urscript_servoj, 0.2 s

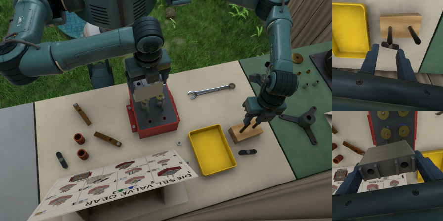R joints 103 10 -81 94 -76 101 -99, 389 26 272, -2 -2 -100, -9 100 -1, 90. L joints 93 53 -92 80 -89 86 -164, 546 345 159, 8 -2 -100, 18 98 -1, 32. Torso joints 397. Base. Camera 754 -57 881, -40 17 -90, 28 96 5
servoj([1.7928, 0.1761, -1.4163, 1.6349, -1.3208, 1.7619, -1.7328]) # right
rq_move(47) # right
servoj([1.6253, 0.9315, -1.6093, 1.3933, -1.5555, 1.4948, -2.8581]) # left
rq_move(180) # left
set_torso([0.397])
set_base([0.000, 0.000, 0.0000])

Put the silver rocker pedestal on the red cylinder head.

servoj([1.7864, 0.1139, -1.4352, 1.5446, -1.3407, 1.7394, -1.6706]) # right
rq_move(74) # right
servoj([1.6256, 0.9326, -1.6091, 1.3960, -1.5555, 1.4948, -2.8565]) # left
